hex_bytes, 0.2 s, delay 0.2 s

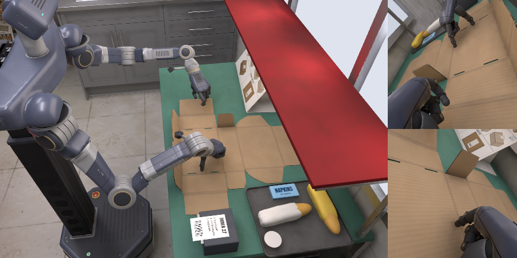R 55 969 773, 1 100 0, 59 -1 81, 72, tips 15 -14 121, 15 104 124, 6 43 74, -10 40 67, -22 39 60. L 11 938 1092, 6 99 -10, -48 12 87, 37, tips 13 -10 111, 16 -80 111, 6 -44 74, -10 -40 66, -21 -39 60. Base. Camera 982, -1 72 70, 100 1 0

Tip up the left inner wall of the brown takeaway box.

7FB7FC802800800800677800800800800800800800800800800800800800800800854734767800800800B0A8177F87FB8008008008008008008008008008008008008007FE7FC
